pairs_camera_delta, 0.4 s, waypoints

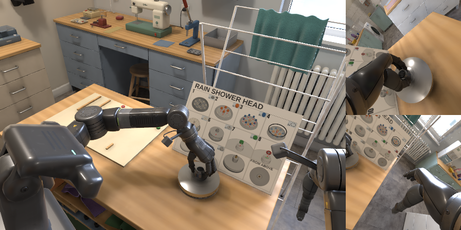R 313 193 597, -3 81 58, 55 -47 69, 96, tips 15 -12 123, 21 106 124, 4 106 125, -13 107 122, -28 104 102. L 96 204 906, -2 81 59, -85 -32 41, 28, tips 18 -24 124, 24 -67 125, 7 -68 124, -10 -41 58, -22 -41 53. Base. Camera 748, 3 -81 -58

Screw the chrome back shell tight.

R: position x=+1 y=+0 z=+0 rotation rx=-0.1 ry=+0.1 rz=+0.2 | L: position x=-2 y=+8 z=+7 rotation rx=+0.1 ry=+15.9 rz=+12.7 grip=-16 thumb thumb_x=-1 thumb_y=-27 thumb_z=-8 index index_x=-2 index_y=+10 index_z=-3 middle middle_x=+0 middle_y=+11 middle_z=-3 ring ring_x=-1 ring_y=-3 ring_z=-2 little little_x=+0 little_y=-1 little_z=-2 | base forward=+0 left=+0 turn_left=+0.0
